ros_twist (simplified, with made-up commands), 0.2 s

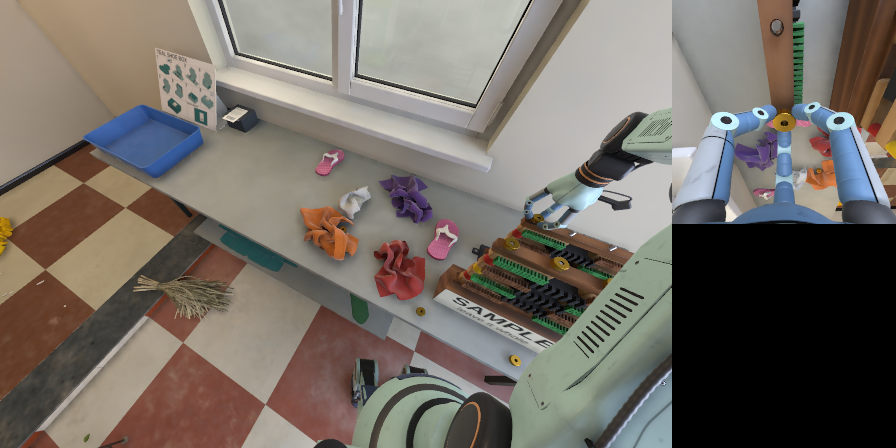R 476 -279 252, -1 0 -100, -58 81 1, 23, tips 0 -19 146, 17 9 147, -17 11 147. Base. Camera 42 220 774, 54 8 -84, 14 -99 0

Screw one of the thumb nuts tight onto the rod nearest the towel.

twist: {linear: {x: 0.000, y: 0.001, z: -0.005}, angular: {x: -0.04, y: 0.00, z: -2.19}}
gripper: {position: 0.008}
thumb: {thumb_x: 0.000, thumb_y: 0.000, thumb_z: 0.000}
index: {index_x: -0.006, index_y: 0.003, index_z: -0.004}
middle: {middle_x: 0.004, middle_y: -0.006, middle_z: 0.000}
cmd_vel: {linear: {x: 0.000, y: 0.000}, angular: {z: 0.00}}
